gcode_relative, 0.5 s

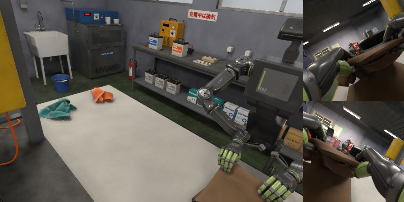R 570 39 922, 74 20 -64, 66 -4 75, 5, tips 17 41 122, 18 63 126, 4 60 125, -12 56 121, -28 56 109. L 584 178 927, 72 -29 -64, -65 6 -76, 3, tips 18 -42 123, 22 -62 126, 2 -58 125, -13 -54 122, -28 -54 109. Base. Camera 1250 181 1549, -64 -60 -47, -71 70 8

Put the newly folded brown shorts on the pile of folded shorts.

T1 G91 G1 X-44.1 Y3.4 Z-29.7 A-0.3 B-8.2 C0.1 S0.0
T2 G91 G1 X-42.8 Y2.8 Z-30.7 A-0.4 B-8.6 C-0.2 S0.0
